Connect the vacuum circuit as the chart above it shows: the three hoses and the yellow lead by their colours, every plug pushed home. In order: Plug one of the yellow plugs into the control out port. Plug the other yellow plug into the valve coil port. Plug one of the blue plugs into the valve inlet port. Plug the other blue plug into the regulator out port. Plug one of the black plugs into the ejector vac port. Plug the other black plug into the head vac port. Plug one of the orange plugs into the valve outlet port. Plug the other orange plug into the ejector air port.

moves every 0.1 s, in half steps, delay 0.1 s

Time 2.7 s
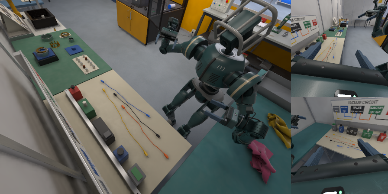C552 R543618449471535411404489526110e562667527 L594628340421513560561523576110e672685326

hold
R500496500 L500496500
R500482500e500482500 L500484500e500482500
R500466500e500468498 L500466500e500466502
R500454500e500454500 L500454500e500454498
R500448500e496444506 L500446500e498450492
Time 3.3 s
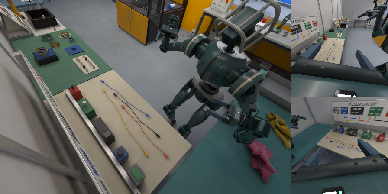C552 R543612449471535411404489526110e562662527 L594623340421512560561523576110e672681325

R500450500e496448504 L500450500e498452494
R500456500e498456500 L500456500e500458498
R500460500e500460500 L500460500e500460502
R500462500e502462500 L500462500e500460502
R500462500e502464498 L500464500e500462504
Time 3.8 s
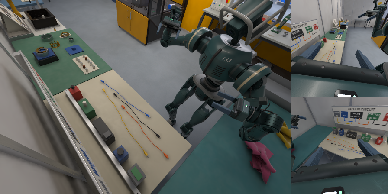C552 R543599449471535411404489526110e561649528 L594610340421513560561523576110e672669324

R500470500e506474494 L500470500e502466510
R500486500e506488494 L500484500e504480510
hold
hold
hold
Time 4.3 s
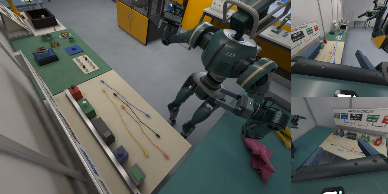C552 R543595449471535411404489526110e562644527 L594605340421512560561523576110e673662326

hold
R469490473490486498495 L492478508514508510495
R437486443480472496489 L484458512528514519489
R417492438472472497500 L478452506534514521500
R415498444466478499495 L484450500537512523495
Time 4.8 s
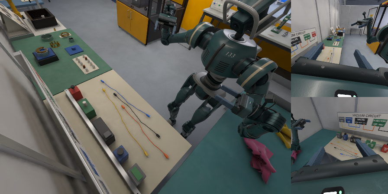C552 R534593441484527405401492514099e560643526 L592600342424497565564518575099e668664327

R417502454462488503500 L490448492537510523500
R419504464460496505495 L490450484537506523495
R421504472458502505500 L491454474539502523500
R425504478458506505494 L493456468539500525494
R430506482460510503500 L493458460539498523500
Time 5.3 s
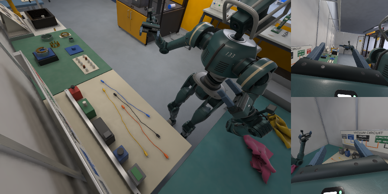C552 R512594430491491401401494510085e558655510 L589586338433458562566506575085e656670335

R434504485462514503495 L495460454538496521495
R438504487462518501500e516542420 L497466448538492521500
R442502489464520501495e518538418 L497472444538490521495
R446502491464520499500 L495478440538490519500
R448500491464520497494 L495484438538488517494
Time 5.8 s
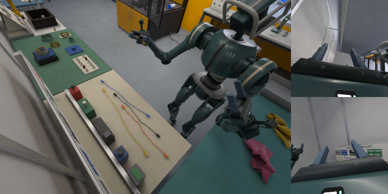C552 R495595426477457412403498526073e561667489 L587577324443427537561492579073e645673346

R452502491466520493500 L497490436540486517500e459504547
R456502489466520491495 L496496432540486515495e459502549
R460500489466520489500 L494504432540486513500
R464498489468520487495 L493510434540484511495
R468500489468518485500 L491518436540484509500
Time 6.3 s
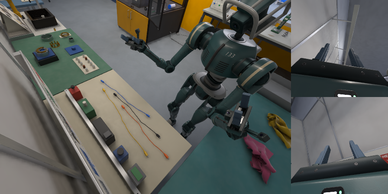C552 R483595423459435436411516542058e567671467 L586577306452412500554470579058e634674357

R472500491468516483494 L491524440540484507494
R476500493468516479500 L487530444540482505500
R480502494470512479500 L487532450538482503500
R490502498482508486500 L491522472524490499500e498502518
R496502500 L498508492e518508494
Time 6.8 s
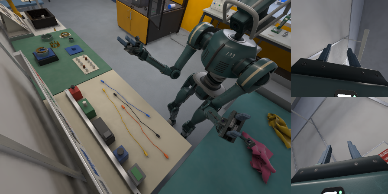C552 R476595421439430463422543545051e574670447 L583584291459417462544446572051e627673369

R500500500498500498495 L500504498504498500495e524510485
R494504502488502490500 L492518488514492498500e518508500
R488508504476508481495e519496474 L483536476528484491495e510506516
R488516510471510475500e522500484 L485544476530476485500e514508518
R488526518473508473494e522506494 L488542484526474479494
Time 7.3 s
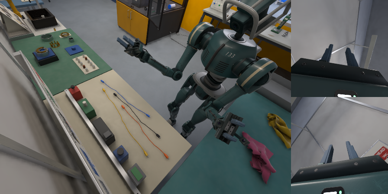C552 R475596422431433475429557542041e577669443 L581589287460426447535434566041e631675369

R491538532475508471500e520514510 L492534492517474474500
R491548544479510466495e513526546 L500526496509474468495
R491560564487512466500e496538604 L504520500501474464500
R494570578497512464500e489538638 L504514502497476462500
R498566584509512466500 L502510502495480460500
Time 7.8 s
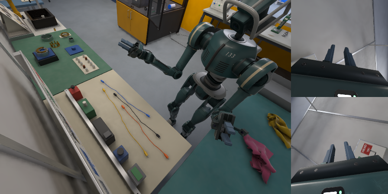C552 R472609435412453493454581536030e580674453 L580597286457443430498423564030e646678360

R502552572519508468500 L502508502493482458500
R503536554527506473500 L500510502491484458500
R505526534533504475500 L496516504491488458500
R508524514536502477500 L490524506495490458500
R514524498536500479500 L484536510497494456500
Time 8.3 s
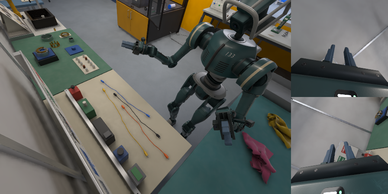C552 R473621450402480492479580557030e576675489 L580600287449456426460436566030e662674342

R516530488534498479500 L480552512501496456500
R518536484534496477500 L478566512507498456500
R518544482534496477500 L480580512511500458500
R522548482534496477500 L484588512513500458500
R524552481534494477500 L492594510517500458500
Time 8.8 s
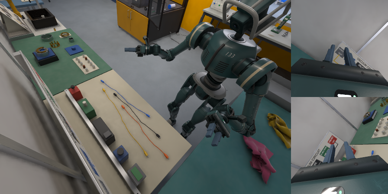C552 R478631446401504486491560579030e571669503 L575617290438483423436454562030e670668333

R526554485534494477500 L498596510517500460500
R528558489533494475500e496490514 L504598514519500460500
R530560493531494475500e496492512 L510596516519500460500
R532560497531494475500e496490514 L516592518519500460500
R534560501532494477500 L520592520519500460500
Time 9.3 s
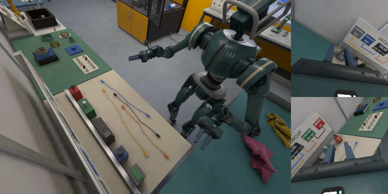C552 R486647443406530486497534594030e570665508 L575643294439520424422472555030e675666331

R536558503532494477500 L526588521517502458500
R536554505532494477500 L528582521517502460500
R524534503520496484500 L520552516511502476500
L508518506506500492500
L500502502502500498500
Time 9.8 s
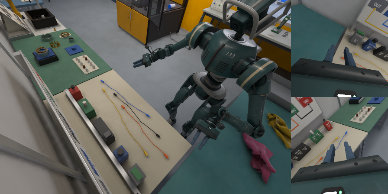C552 R494659444413549491496511599030e569663512 L581662299448548429416489554030e679664330

R500500500500500500500
R500500500
B502498502
B506493505
B511487508
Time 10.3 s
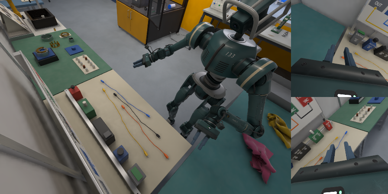C552 R494659444413549491495511599030e568663512 L581662299449548429416489553030e678664330

L498500500 B515481511
B519477514
B522473517
B526470520
B528467521
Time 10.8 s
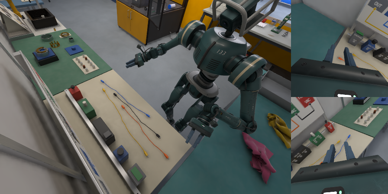C552 R479659441414549486490511599030e552663513 L573662301452548426414489549030e670664336

B529465522
B529464523
B530465523
B529466522
B527468521
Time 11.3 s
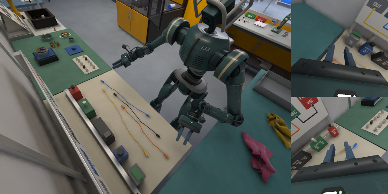C552 R455659435416549479482511598030e522663513 L561662303459548423410489542030e655664347

B525470519
B522474517
B519478514
B514483511
B510488508
